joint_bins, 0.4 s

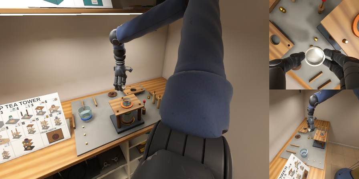R joints -7 123 -13 107 -60 24 12, 551 -738 1012, 1 -1 -100, -16 99 -1, 48, tips 0 -36 176, 15 35 178, -15 35 178. Torso joints 645. Base. Head -62 32. Camera 96 -88 1482, 40 -75 -53, -88 -47 0

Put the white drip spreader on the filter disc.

160 128 122 155 111 127 194 56 128 128 128 128 128 128 128 128 128 128 128 128 128 128 128
